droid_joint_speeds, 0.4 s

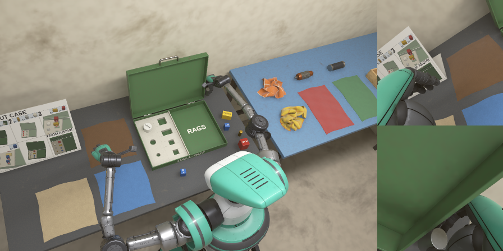R joints 89 33 -76 35 -112 53 -163, 739 -394 68, 0 0 -100, 97 -23 0, 24, tips 15 24 125, 24 63 126, 7 64 126, -10 42 56, -22 42 51. L joints 99 82 -62 110 83 -85 28, 482 363 284, 0 -1 -100, -100 0 0, 96, tips 15 12 123, 21 -106 124, 4 -106 125, -13 -107 122, -28 -104 102. Torso joints 239. Base. Camera -191 549 1637, 41 -37 -83, -53 -84 12

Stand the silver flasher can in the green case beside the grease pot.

[0.03, 0.56, -0.05, 0.99, -0.12, 0.25, 0.45, 0.90, 0.000, 0.002, -0.001, 0.000, 0.000, 0.000, 0.000, 0.000, 0.000, 0.000, 0.000, 0.000, 0.000, 0.000, 0.000, 0.00, 0.00, 0.00, 0.00, 0.00, 0.00, 0.00, 0.00, 0.000, 0.000, 0.000, 0.000, 0.000, 0.000, 0.000, 0.000, 0.000, 0.000, 0.000, 0.000, 0.000, 0.000, 0.000, 0.000, 0.000, 0.000, 0.000]
